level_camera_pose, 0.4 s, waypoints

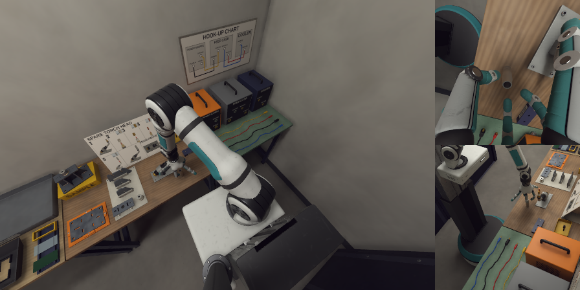R -253 900 411, 0 100 0, -1 0 100, 53, tips 0 -34 147, 112 -37 129, 20 28 146, -20 28 147, -111 -36 131. Base. Camera 1006, 0 83 56, 100 0 0
R437725353500600500499500600053t500500500i500500500m500500500r500500500l500500500 B500500500

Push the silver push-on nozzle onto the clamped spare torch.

R437730353500600500499500600044t500505500i501500499m497497500r503496500l498499498
